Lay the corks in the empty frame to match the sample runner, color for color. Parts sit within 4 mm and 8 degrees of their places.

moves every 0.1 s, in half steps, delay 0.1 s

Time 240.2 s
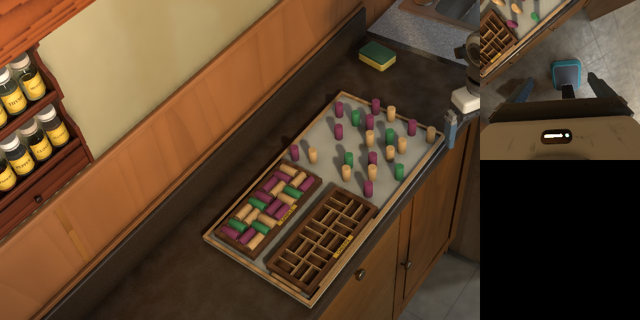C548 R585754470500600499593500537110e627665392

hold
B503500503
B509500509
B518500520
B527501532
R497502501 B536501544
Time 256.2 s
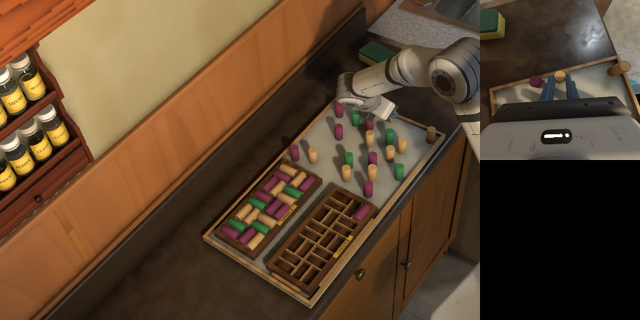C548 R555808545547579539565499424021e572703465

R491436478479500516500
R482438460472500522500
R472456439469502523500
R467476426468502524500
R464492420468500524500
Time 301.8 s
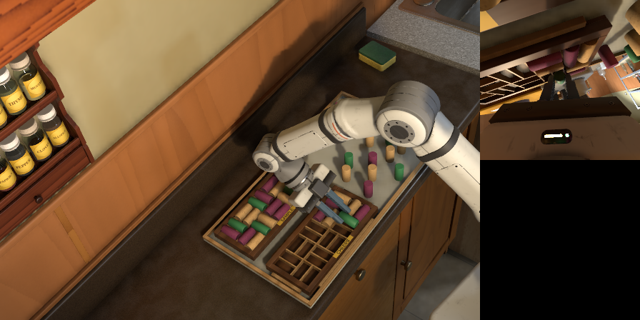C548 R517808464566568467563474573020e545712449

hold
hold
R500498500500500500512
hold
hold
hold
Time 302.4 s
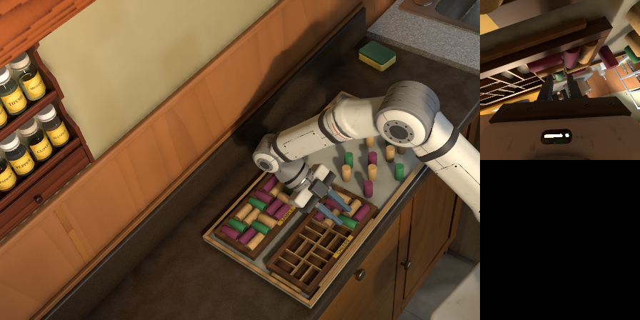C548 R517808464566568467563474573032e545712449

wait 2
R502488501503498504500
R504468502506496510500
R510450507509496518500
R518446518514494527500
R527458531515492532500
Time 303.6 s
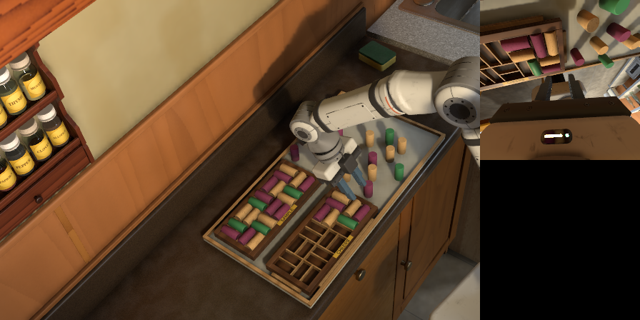C548 R527797475539591487563483576032e571693441

R542502554517490533500
R543500552517490533500
R543500552517492533500
R542502554517492533500
R542502554518490531500
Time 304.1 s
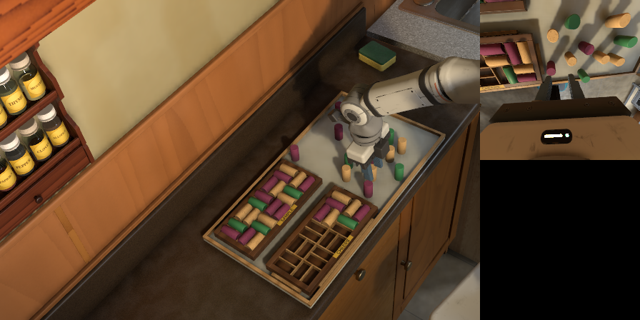C548 R538798489511599503561491578032e589687435

R542502554518490531500
R541502553517492533500
R541502553517492533500
R541504553515490532500
R542504552516490530500
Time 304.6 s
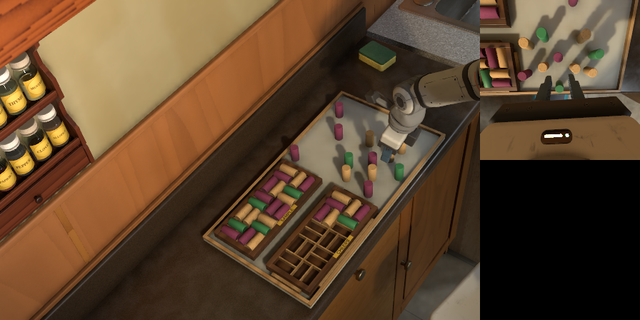C548 R548799503480596518557497582032e600685430

R538506550516490530500
R534506544516492530500
R528506538517492528500
R517504528515494523500
R509502518512494517500
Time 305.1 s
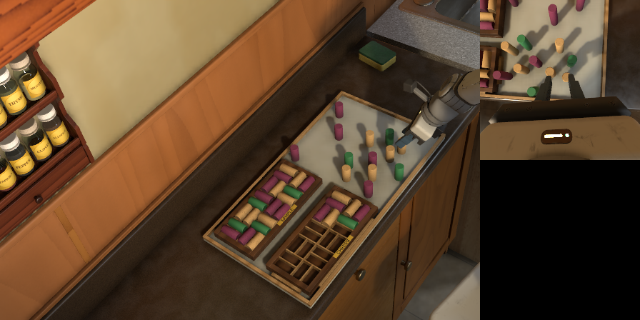C548 R558800514454584527551500586032e603685434

hold
hold
hold
R500500500
R500502500
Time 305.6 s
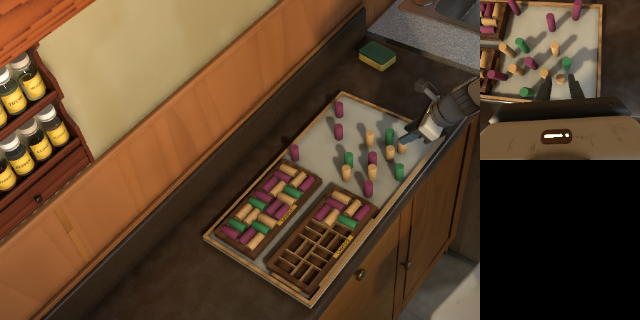C548 R559801517447579530549499587032e603685437

R500518500499500502500
R500538500
R501542503
R499530502
R500514500
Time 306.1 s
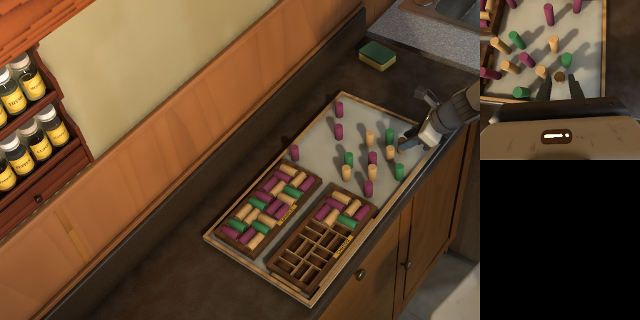C548 R559807517446579530549500587032e602687443

hold
hold
hold
R501498498500500500483
hold
R500500500
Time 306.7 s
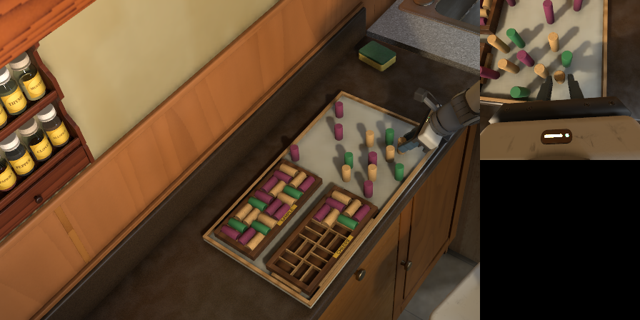C548 R559808517446579530549500587026e602687444

hold
hold
R500500500500502500494
R498492499499502497500
R497468496495502491500
R493448492490502484500
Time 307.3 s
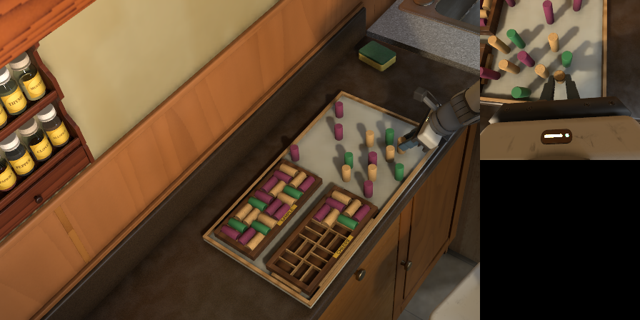C548 R559807517447580530550500587021e602687444

R488442483488504479500
R483446476485506475500
R473460464485508472500
R464476451482510469500
R457490443483510467500
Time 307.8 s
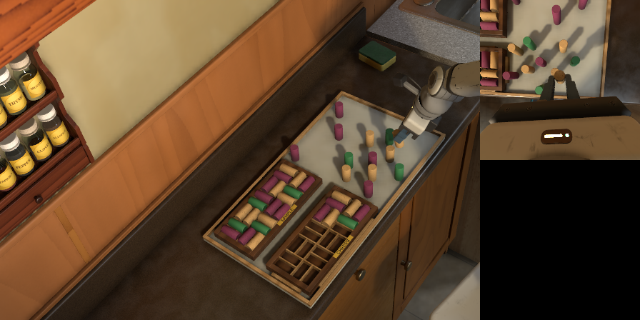C548 R554795510467592522554499584021e603684430

R455496442483508467500
R458498441482508469500
R458498441480510468500
R456498440481510466500
R453498441481508466500
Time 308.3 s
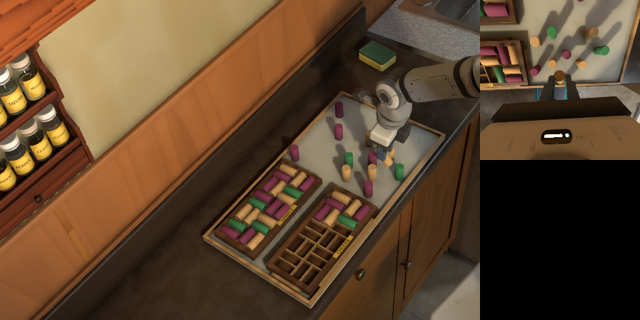C548 R543793495497600508559495580021e598685430

R453498441482508469500
R453498441482508469500
R453500441480508468500
R451504440480508468500
R453512441480508468500
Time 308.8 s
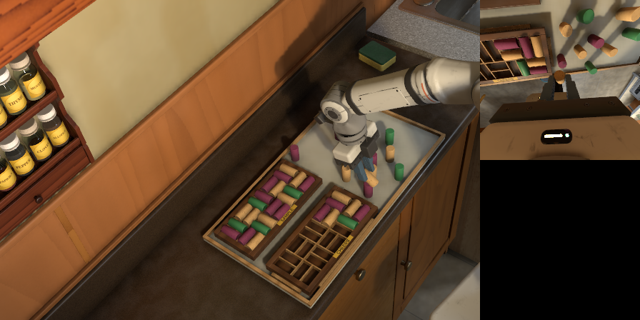C548 R531793480526596492562490577021e583688437

R453518441482508469500
R453526441482508469500
R453530441482508469500
R456534445480508468500
R460532454482508469500
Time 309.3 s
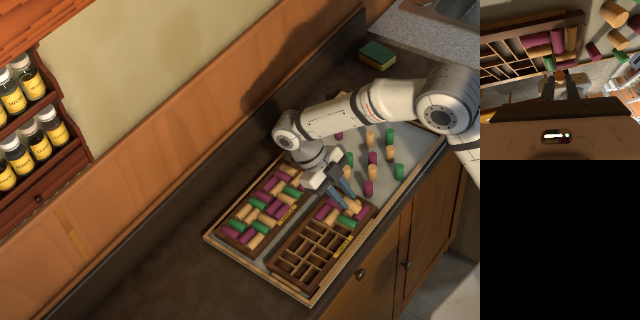C548 R519799465551583475564483575021e561698443

R472526466485508472500
R482518478488506479500
R492510489493504488500
R497504496
hold
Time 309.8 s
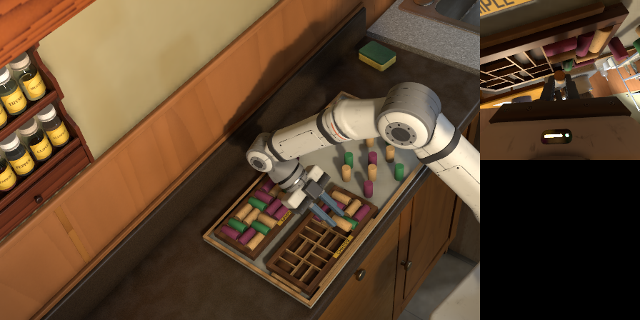C548 R513804459564568464564479574021e545711447

hold
R500510500
R502522501499500502500
R502524501
R500518500
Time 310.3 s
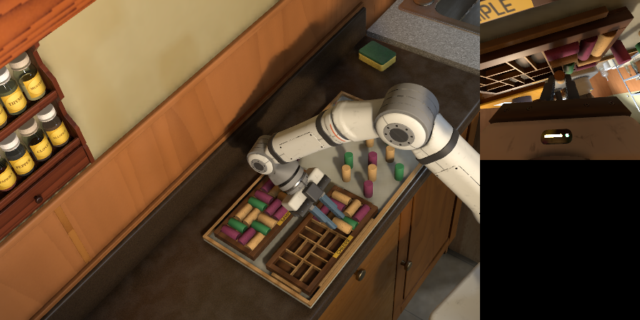C548 R513807459563568464564480574021e545711448

hold
hold
R500500500
hold
R500500500502500501512
hold
